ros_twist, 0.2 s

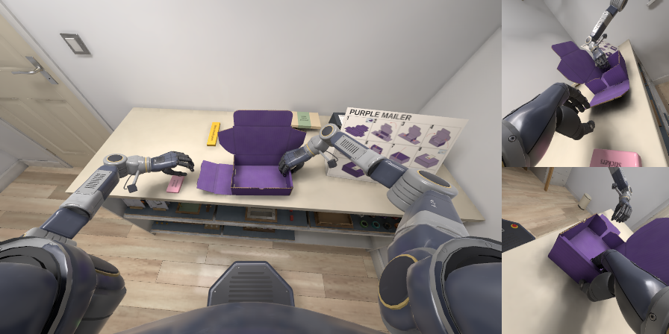R 524 -169 28, -2 9 -100, -17 98 9, 4, tips 17 44 121, 20 64 126, 5 62 126, -12 60 120, -28 60 109. L 509 269 68, 18 -50 -85, -29 80 -53, 26, tips 15 -26 124, 21 -67 125, 4 -68 125, -12 -68 121, -28 -70 109. Base. Head 0 54. Camera 107 1 654, 59 0 -81, 0 -100 0

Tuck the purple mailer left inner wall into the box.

right_twist: {linear: {x: 0.000, y: 0.000, z: 0.000}, angular: {x: 0.00, y: 0.00, z: 0.00}}
right_gripper: {position: 0.000}
right_thumb: {thumb_x: 0.007, thumb_y: 0.010, thumb_z: -0.008}
right_index: {index_x: -0.002, index_y: -0.008, index_z: -0.003}
right_middle: {middle_x: 0.003, middle_y: -0.005, middle_z: -0.002}
right_ring: {ring_x: 0.000, ring_y: 0.000, ring_z: 0.000}
right_little: {little_x: 0.000, little_y: 0.000, little_z: 0.000}
left_twist: {linear: {x: 0.002, y: -0.009, z: -0.032}, angular: {x: 0.00, y: 0.00, z: 0.00}}
left_gripper: {position: 0.026}
left_thumb: {thumb_x: 0.000, thumb_y: 0.000, thumb_z: 0.000}
left_index: {index_x: 0.000, index_y: 0.000, index_z: 0.000}
left_middle: {middle_x: 0.000, middle_y: 0.000, middle_z: 0.000}
left_ring: {ring_x: 0.000, ring_y: 0.000, ring_z: 0.000}
left_little: {little_x: 0.000, little_y: 0.000, little_z: 0.000}
cmd_vel: {linear: {x: 0.000, y: 0.000}, angular: {z: 0.00}}
head: {pan: 0.00, tilt: 0.00}
